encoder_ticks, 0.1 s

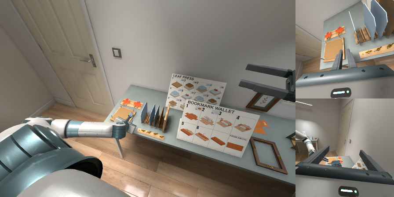R joints 47 16 -7 96 -83 83 -38, 658 -60 575, 11 99 -10, 99 -11 0, 128. L joints 4 58 -46 123 -7 -76 -111, 491 432 109, 64 34 -69, 19 -94 -28, 18. Torso joints 904. Base. Camera 124 45 833, 60 39 -70, 54 -84 0
2582,2232,1972,3146,1106,2987,1619,128,2089,2711,1523,3452,1963,1186,782,18,904,0,0,2048

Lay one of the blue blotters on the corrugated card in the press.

2582,2233,1972,3146,1106,2987,1619,128,2074,2720,1559,3463,2003,1266,857,18,904,0,0,2048
